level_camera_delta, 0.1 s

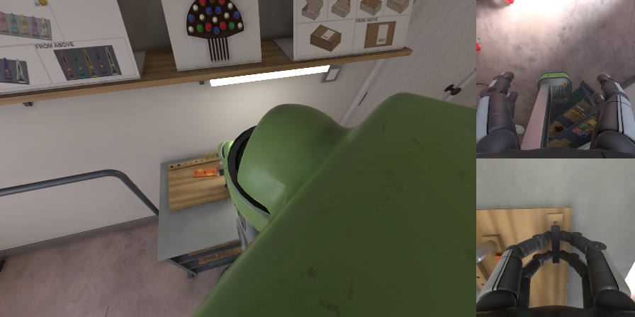R -32 766 443, 0 100 0, 26 0 -97, 7, tips 18 -11 146, 18 12 146, -18 12 146, -18 -11 146. L -299 604 -562, 1 100 0, -82 0 58, 126, tips 18 74 147, 18 -74 147, -18 -74 147, -18 74 147. Base. Head -60 52. Camera 1663, 0 78 62, 100 0 0

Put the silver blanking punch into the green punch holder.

R500487500500500500493t500518492i500474487m500476488r500524488 L500500500 B500500500 E499500
